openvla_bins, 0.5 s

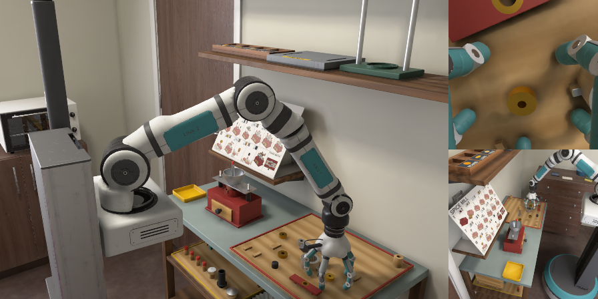R 326 387 1258, 0 94 34, 58 -28 76, 104, tips 0 -60 146, 57 -18 147, 35 48 146, -35 49 147, -57 -19 146. Camera 818, 0 -94 -34

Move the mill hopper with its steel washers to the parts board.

125 63 109 128 121 127 169 128 128 128 128 128 128 128 128 128 128 128 128 128 128 128
